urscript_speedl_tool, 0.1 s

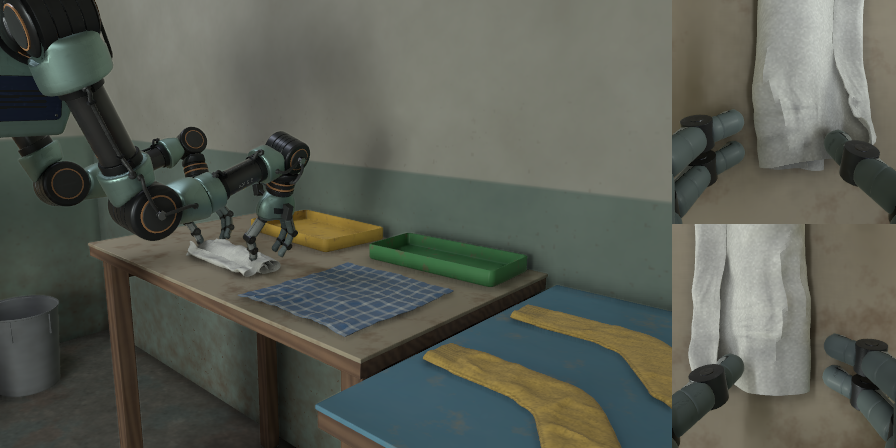R -153 339 1251, -23 94 25, 71 -1 70, 52, tips 0 -35 145, 12 34 146, -12 34 147. L -303 339 1399, 25 92 -29, -72 -3 -70, 52, tips 0 35 145, 12 -34 147, -12 -34 147. Base. Camera 382, 0 22 98, 100 0 0

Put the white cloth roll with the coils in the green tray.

speedl(in_tool([-0.017, -0.003, 0.055, -0.12, -0.04, -0.05]), a=5) # right
rq_move(148) # right
set_thumb([0.000, 0.000, 0.000]) # right
set_index([0.000, 0.000, 0.000]) # right
set_middle([0.000, 0.000, 0.000]) # right
speedl(in_tool([-0.027, 0.002, 0.047, 0.12, -0.05, 0.06]), a=5) # left
rq_move(149) # left
set_thumb([0.000, 0.000, 0.000]) # left
set_index([0.000, 0.000, 0.000]) # left
set_middle([0.000, 0.000, 0.000]) # left
set_base([0.000, 0.000, 0.00])
